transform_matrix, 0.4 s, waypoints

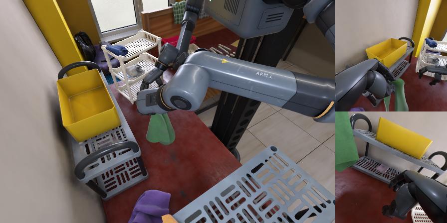R 381 -84 166, 5 26 -96, 99 9 8, 50, tips 17 14 123, 27 80 125, 6 80 124, -16 80 121. L 428 167 362, -27 -46 -84, -92 37 9, 1, tips 16 -41 122, 25 -58 125, 6 -59 124, -13 -53 121. Base. Camera 500 534 743, -19 -63 -75, -94 33 -3
right matrix: -0.111 0.992 0.055 0.381 0.960 0.093 0.264 -0.084 0.257 0.082 -0.963 0.166; gripper: 0.050; thumb: 0.017 0.014 0.123; index: 0.027 0.080 0.125; middle: 0.006 0.080 0.124; ring: -0.016 0.080 0.121
left matrix: -0.275 -0.923 -0.269 0.428 -0.802 0.375 -0.465 0.167 0.530 0.087 -0.844 0.362; gripper: 0.001; thumb: 0.016 -0.041 0.122; index: 0.025 -0.058 0.125; middle: 0.006 -0.059 0.124; ring: -0.013 -0.053 0.121
base: 0.000 0.000 0.000

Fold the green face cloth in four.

right matrix: -0.074 0.996 0.043 0.381 0.904 0.049 0.424 -0.062 0.421 0.070 -0.904 0.172
left matrix: -0.405 -0.848 -0.341 0.431 -0.752 0.521 -0.404 0.173 0.521 0.093 -0.849 0.362; gripper: 0.000; thumb: 0.019 -0.052 0.118; index: 0.024 -0.050 0.122; middle: 0.006 -0.054 0.122; ring: -0.013 -0.054 0.121
